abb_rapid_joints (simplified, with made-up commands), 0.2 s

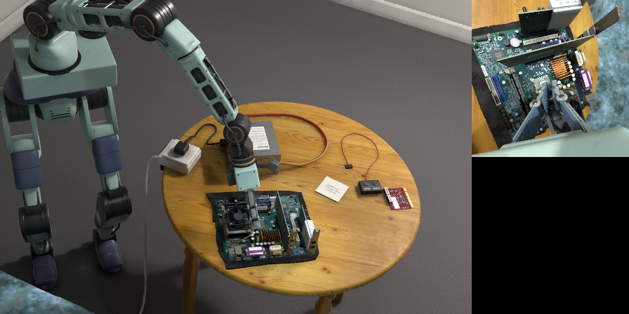R joints -40 64 0 73 -23 22 -16, 594 423 42, 38 12 -92, 90 -26 34, 9. Torso joints 373. Camera 1751 -197 1548, -65 30 -70, 35 93 8
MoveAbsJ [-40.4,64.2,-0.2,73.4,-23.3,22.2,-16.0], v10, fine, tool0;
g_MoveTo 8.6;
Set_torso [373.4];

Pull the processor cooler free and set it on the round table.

MoveAbsJ [-44.7,63.8,-5.1,75.4,-24.2,19.8,-11.7], v100, fine, tool0;
g_MoveTo 0.0;
